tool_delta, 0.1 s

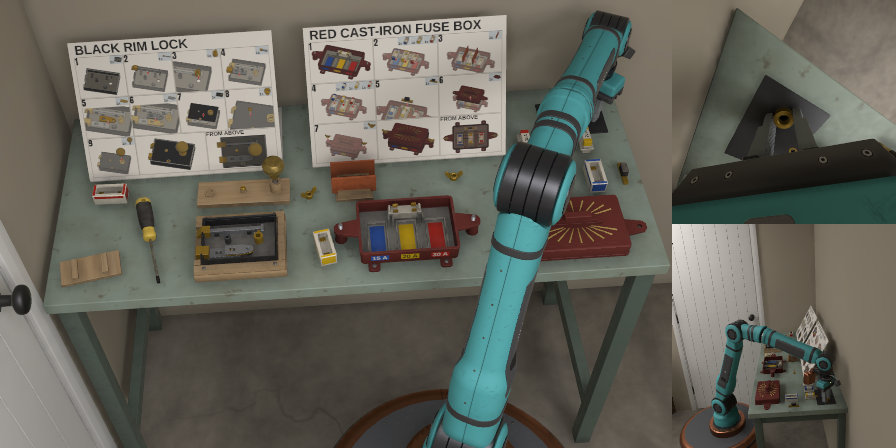R 505 1506 1494, 0 100 0, 75 0 -66, 25. Camera 1521, -3 78 62, 100 4 0

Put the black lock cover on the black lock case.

R505495481500500500476
